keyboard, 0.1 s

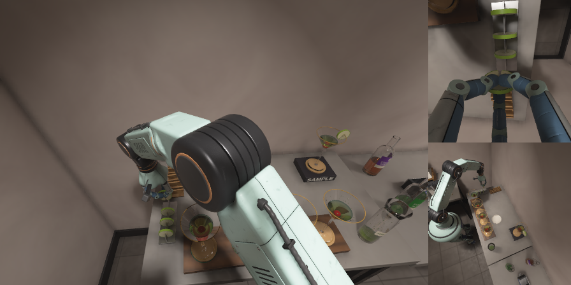R -182 597 401, 12 99 2, -88 9 47, 4, tips 0 -9 146, 7 2 146, -12 7 147. Base. Camera 751, 0 66 75, 100 0 0

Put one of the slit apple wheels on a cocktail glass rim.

> d4 r18 s13 e1 l3 x4
